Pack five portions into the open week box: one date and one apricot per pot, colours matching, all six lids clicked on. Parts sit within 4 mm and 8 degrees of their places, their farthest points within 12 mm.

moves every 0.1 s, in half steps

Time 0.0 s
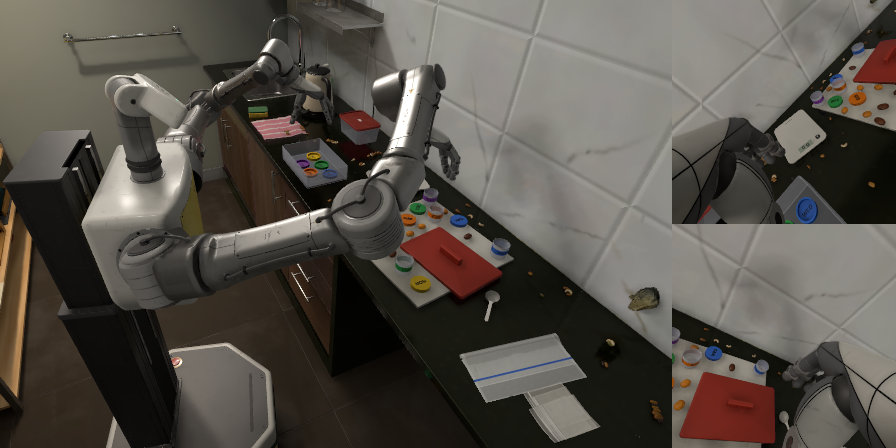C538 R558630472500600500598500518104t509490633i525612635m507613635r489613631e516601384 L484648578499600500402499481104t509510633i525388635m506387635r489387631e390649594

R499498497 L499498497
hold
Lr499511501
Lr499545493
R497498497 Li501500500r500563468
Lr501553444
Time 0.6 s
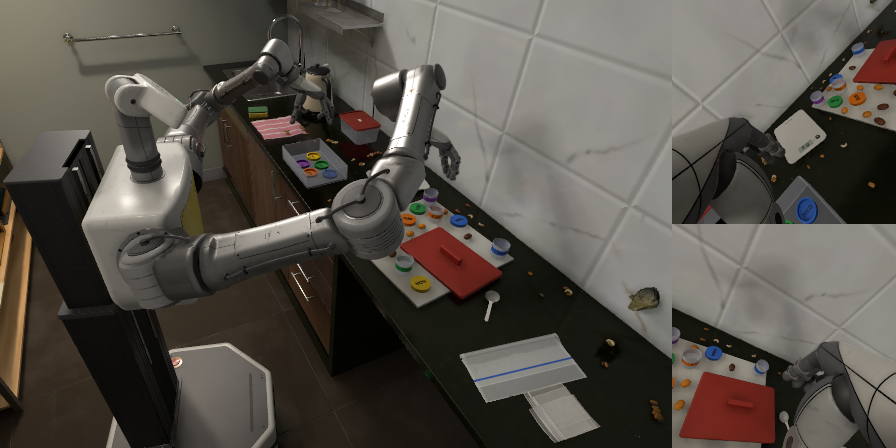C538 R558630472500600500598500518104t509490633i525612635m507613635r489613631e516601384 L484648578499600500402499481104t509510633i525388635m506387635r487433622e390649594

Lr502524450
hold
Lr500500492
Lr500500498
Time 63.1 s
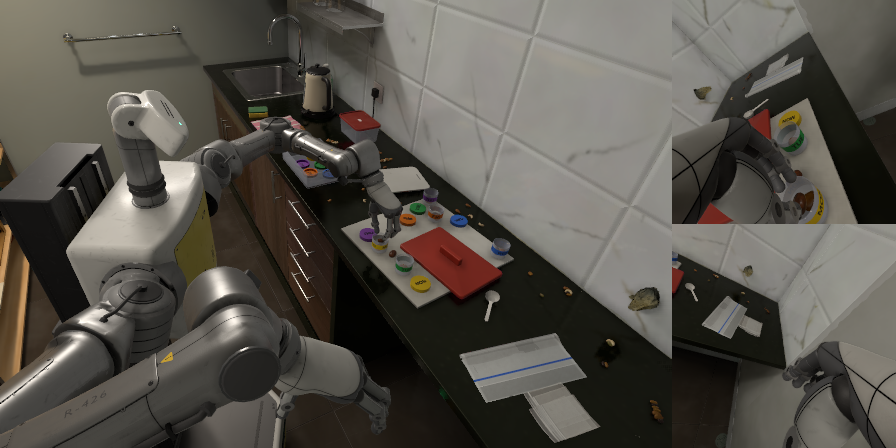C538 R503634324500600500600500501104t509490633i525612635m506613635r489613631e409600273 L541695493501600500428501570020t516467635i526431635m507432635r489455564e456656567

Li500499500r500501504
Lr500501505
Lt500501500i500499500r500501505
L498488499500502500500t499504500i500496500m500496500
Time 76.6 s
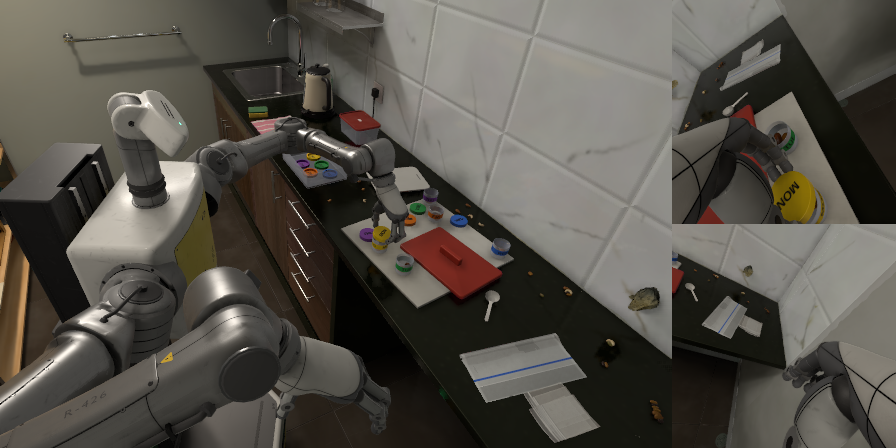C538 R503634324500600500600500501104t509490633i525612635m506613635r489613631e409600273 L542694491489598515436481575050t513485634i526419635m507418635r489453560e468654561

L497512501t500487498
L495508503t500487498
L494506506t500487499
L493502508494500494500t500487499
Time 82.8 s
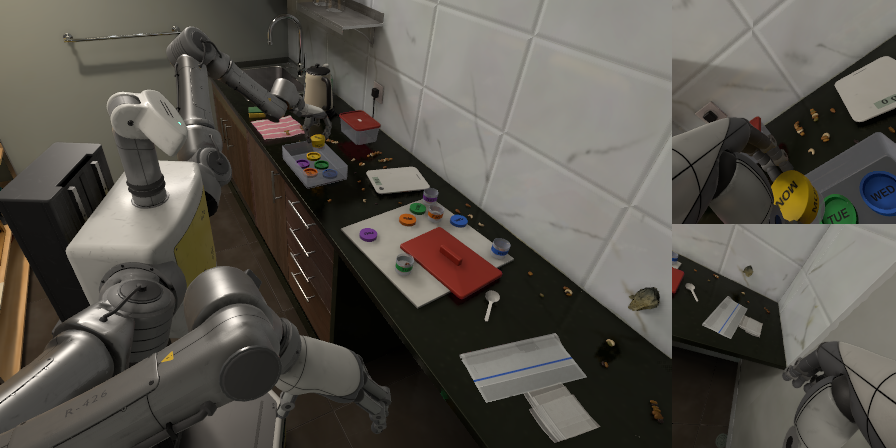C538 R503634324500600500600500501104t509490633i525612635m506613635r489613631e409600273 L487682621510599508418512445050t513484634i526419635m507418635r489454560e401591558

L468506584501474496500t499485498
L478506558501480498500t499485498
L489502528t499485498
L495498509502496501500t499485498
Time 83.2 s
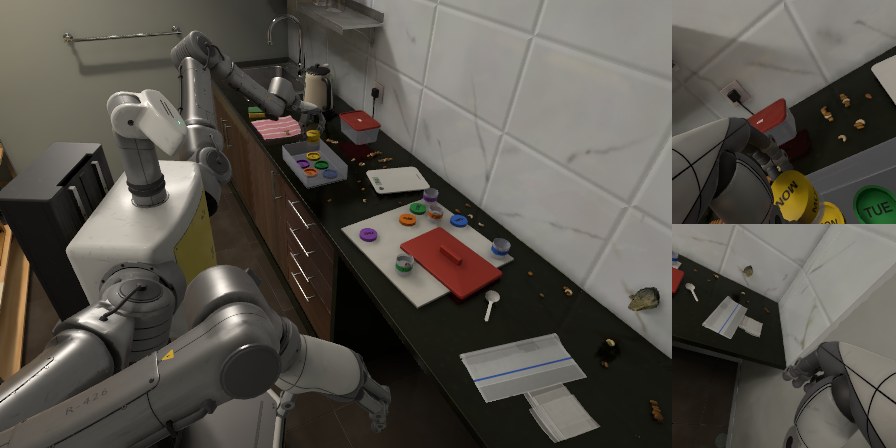C538 R503634325500600500600500501104t509490633i525612635m506613635r489613631e409600273 L483684632510599508425513436050t513484634i526419635m507418635r489454560e402594560

Lt499485498
Lt499485498
Lt499485498
Lt499485498
Lt499485498
L499496496t499485498i500506499
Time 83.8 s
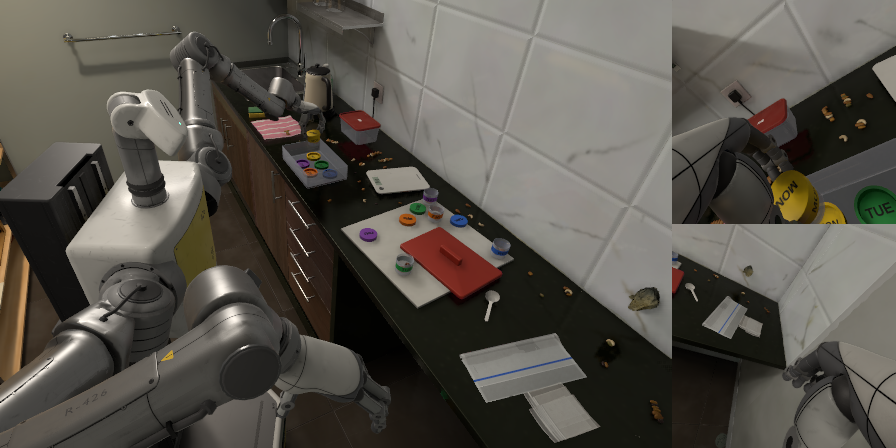C538 R503634324500600500600500501104t509490633i525612635m506613635r489613631e409600273 L483684632510599509425513435050t513484634i526419635m507418635r489454560e402595560

Lt499485498
L499496497t499485498
Lt499485498
Lt499485498
Lt499485498
L496508499504500501500t499485498
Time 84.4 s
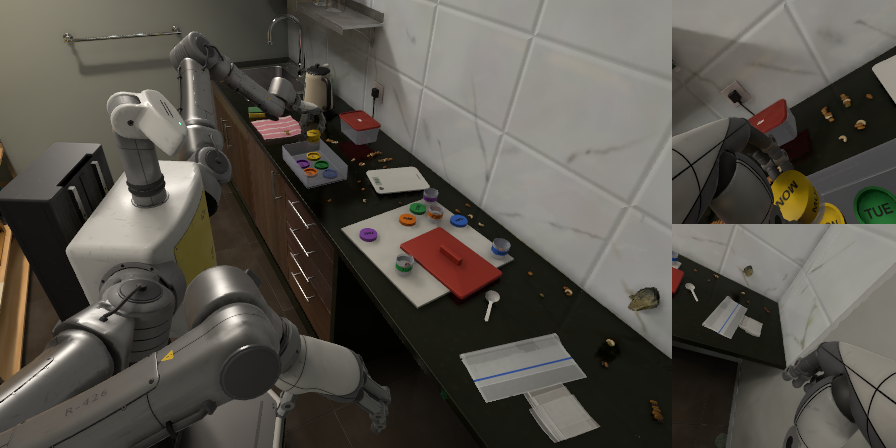C538 R503634324500600500600500501104t509490633i525612635m506613635r489613631e409600273 L483684631510599509425513435050t513484634i526419635m507418635r489454560e401594560

L498526499510500503500t499485498
L501540498510500501500t499485498
L501546498t499485498
L498544499t499485498
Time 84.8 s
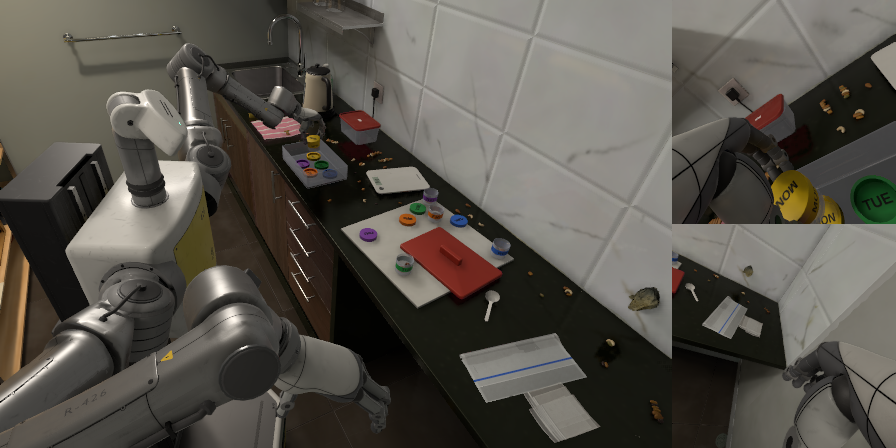C538 R503634325500600500600500501104t509490633i525612635m506613635r489613631e409600273 L483691632509599514425516436050t513484634i526419635m507418635r489454560e396604563

L498534499t499485498
L499524497t499485498
L499514497t499485498
L497508497t499485498
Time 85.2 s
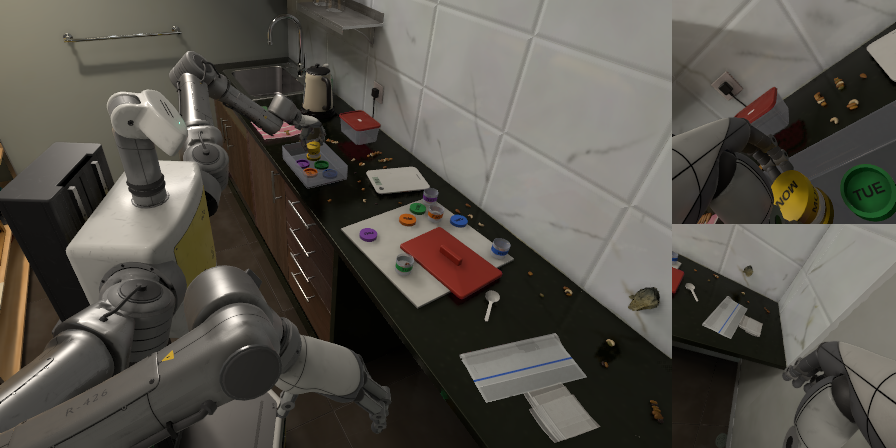C538 R503634324500600500600500501104t509490633i525612635m506613635r489613631e409600273 L483698632509599514425516436050t513484634i526419635m507418635r489454560e396609565

L493502496t499485498
L494500494t499485498
L497500497499500502500t499485498
L500502500t499485498
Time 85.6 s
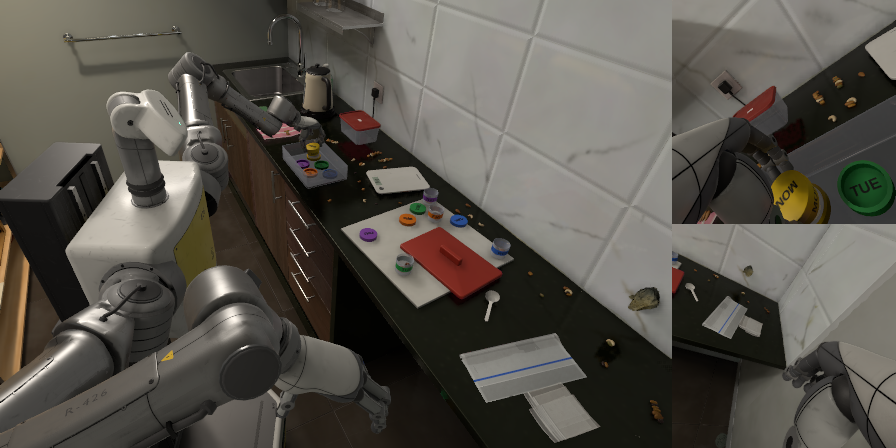C538 R503634324500600500600500501104t509490633i525612635m506613635r489613631e409600273 L483698631508599514425515436050t513484634i526419635m507418635r489454560e396610565

L500500500t499485498
Lt499485498
Lt499485498
Lt499485498
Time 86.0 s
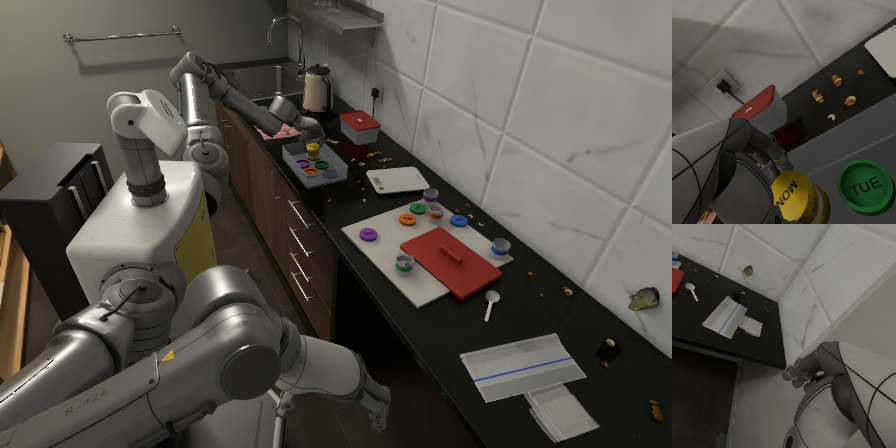C538 R503634324500600500600500501104t509490633i525612635m506613635r489613631e409600273 L483699631508599514425515436050t513484634i526419635m507418635r489454560e397610565

Lt499485498
Lt499488499i499505499m500506499
Lt500496500i500502500m500502500
Lt500501500i500499500m500499500
hold
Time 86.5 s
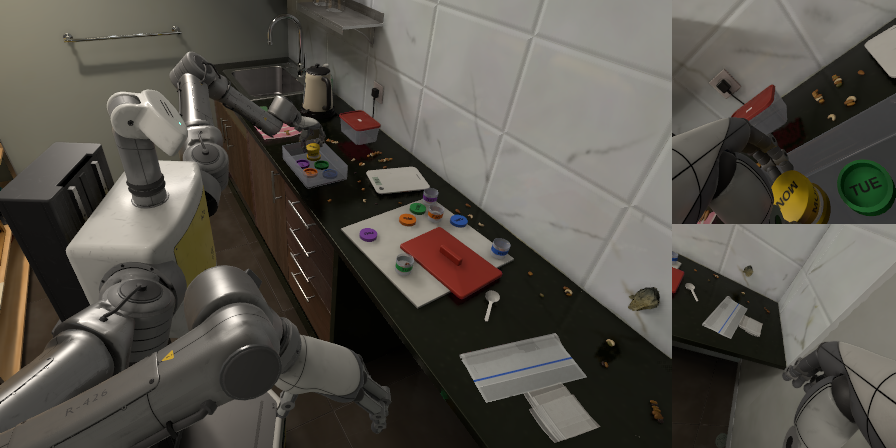C538 R503634324500600500600500501104t509490633i525612635m506613635r489613631e409600273 L483699631508599514425515436052t513486634i526418635m507417636r489454560e397610565

Li500499500m500499500
Lt500501500i500499500m500499500
Lt500502500i500497500m500497500
Lt499504500i500496500m500496500
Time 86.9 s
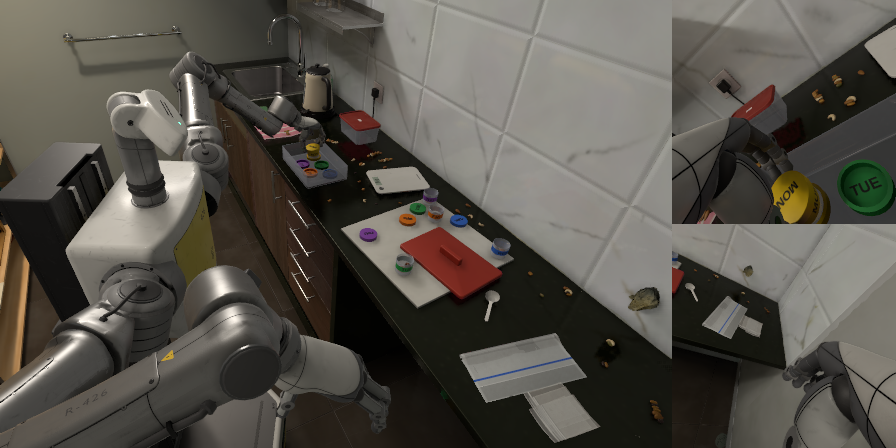C538 R503634324500600500600500501104t509490633i525612635m506613635r489613631e409600273 L483699631508599514425515436055t512487634i526416635m507415636r489454560e397610565

Lt500503500
Lt500501500
L499496497t500498500i500498500m500499500r500502504
L502478488499504502500i499498500r500503507
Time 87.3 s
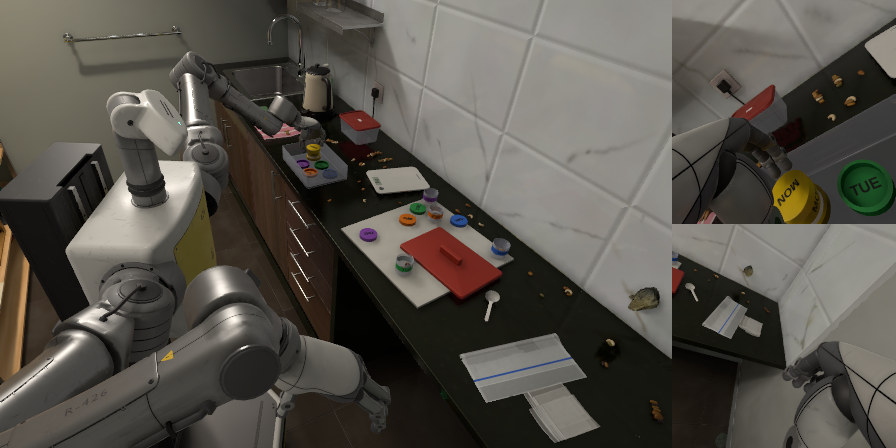C538 R503634324500600500600500501104t509490633i525612635m506613635r489613631e409600273 L483699631508599514425515436060t512489634i526413635m507412636r489454561e397610565

L508460475499508502500t500498500r500503507
L517456445499518504500r500501506
L531464415499526504500t500501500i500498500m499498500r500500504
L538478399499530504500t500501500r500499503
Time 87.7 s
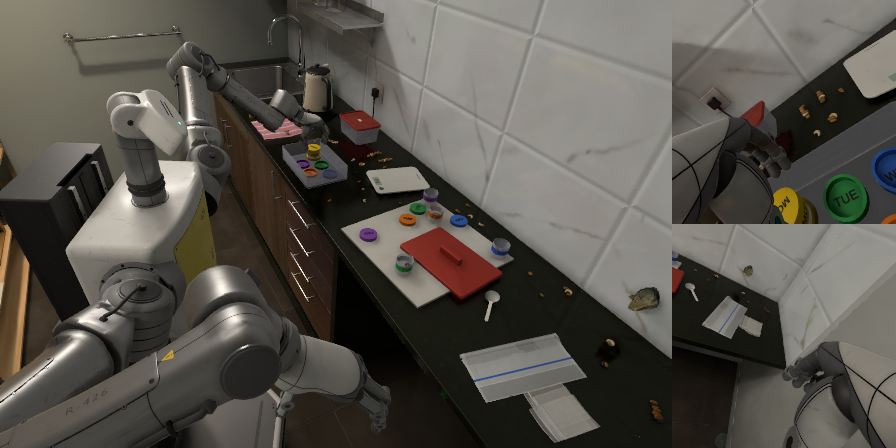C538 R503634324500600500600500501104t509490633i525612635m506613635r489613631e409600273 L487691621507599512418513445060t512488634i526411635m507412636r489457569e397601562

L539488395499532504500
L539496395496532505500r500500501
L539498395496532505500
L539500395497532503500
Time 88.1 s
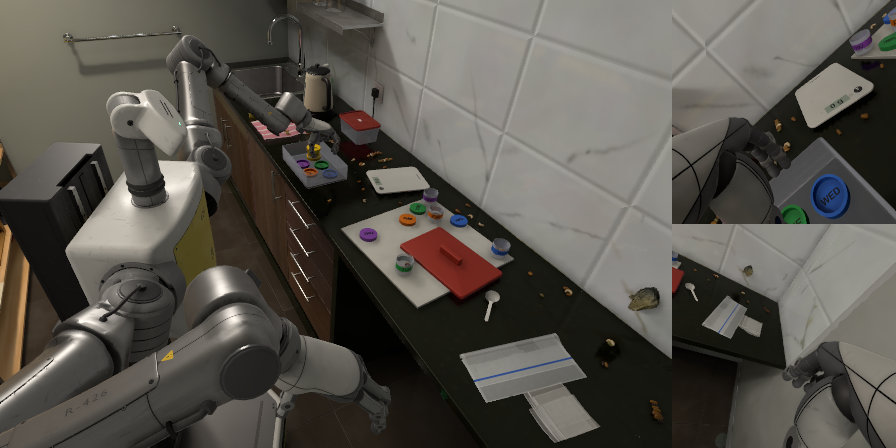C538 R503634324500600500600500501104t509490633i525612635m506613635r489613631e409600273 L496690600506599510407509464062t512488634i526410635m507410636r489457571e399597561

L537498394497532503500
L537498394497532503500
L539500395497532503500
L539500395497532503500
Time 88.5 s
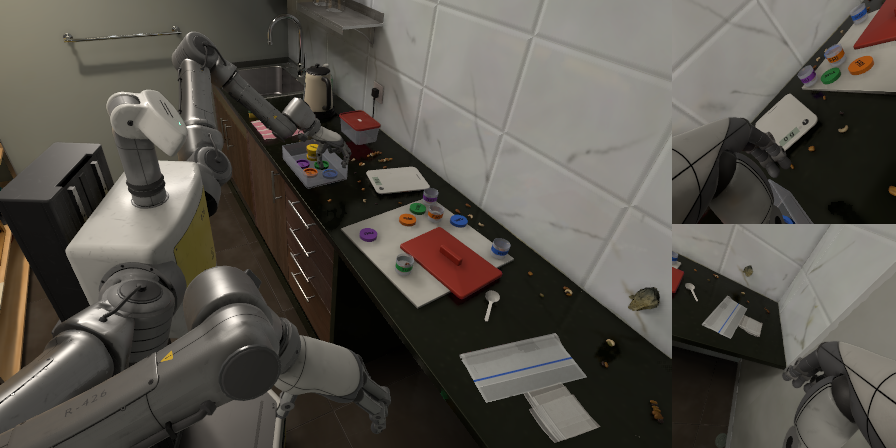C538 R503634324500600500600500501104t509490633i525612635m506613635r489613631e409600273 L504690578505600507401506486062t512489634i526410635m506410636r489457571e403595561

L538500397497532503500
L538498397497532503500
L538498397497532503500
L538498397497532501500
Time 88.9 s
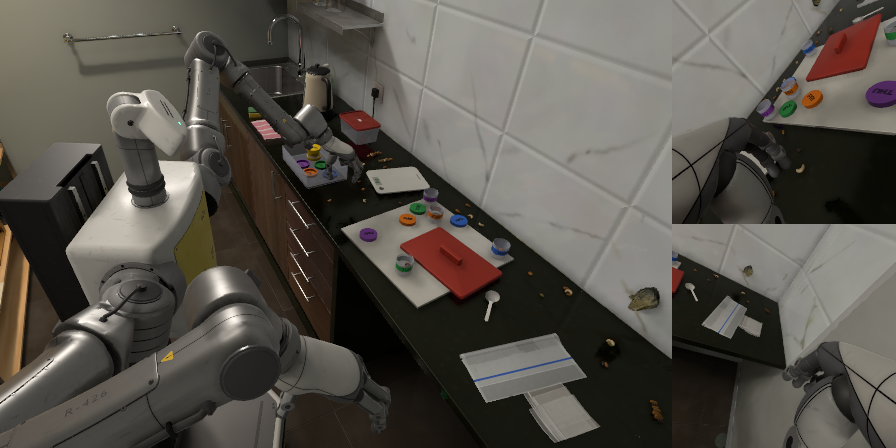C538 R503634324500600500600500501104t509490633i525612635m506613635r489613631e409600273 L513690557504600505400503509062t512489634i526410635m506410636r489457571e411595562

L539498395496532501500
L538498397496530501500
L536498396497530501500
L538498397497532501500
